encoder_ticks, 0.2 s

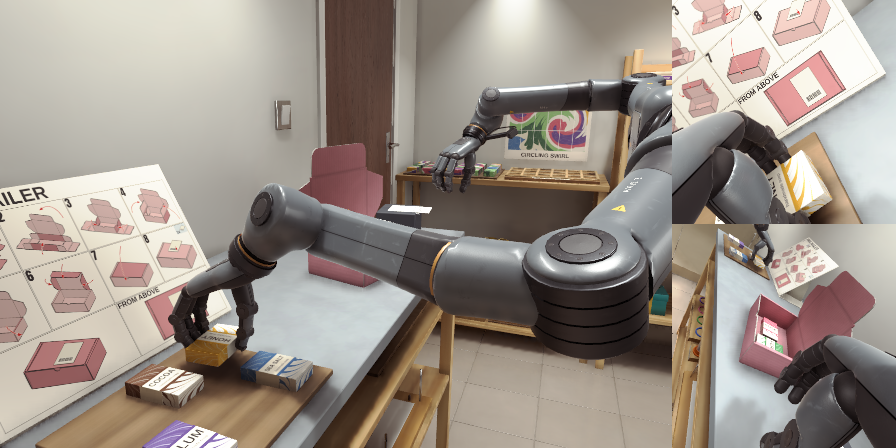R joints 6 103 -6 105 139 -57 -57, 503 -372 1014, 7 12 -99, 50 86 14, 40, tips 16 19 124, 26 75 125, 6 75 124, -15 75 120. L joints 22 68 -25 100 46 -58 41, 635 415 909, 5 0 -100, -99 -16 -5, 47, tips 16 -14 123, 26 -77 124, 6 -77 124, -15 -78 121. Torso joints 632. Base. Camera 173 938 1240, 45 -86 -24, -89 -46 -1
2113,3224,1983,3240,3635,1398,1398,40,16,19,124,26,75,125,6,75,124,-15,75,120,2297,2826,1760,3185,2571,1390,2517,47,16,-14,123,26,-77,124,6,-77,124,-15,-78,121,632,0,0,2048

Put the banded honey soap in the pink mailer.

2117,3220,1980,3239,3630,1397,1399,40,16,19,123,26,75,125,6,75,124,-15,74,120,2332,2832,1758,3225,2588,1343,2523,32,17,-28,121,25,-70,123,6,-73,123,-15,-75,121,633,0,0,2048
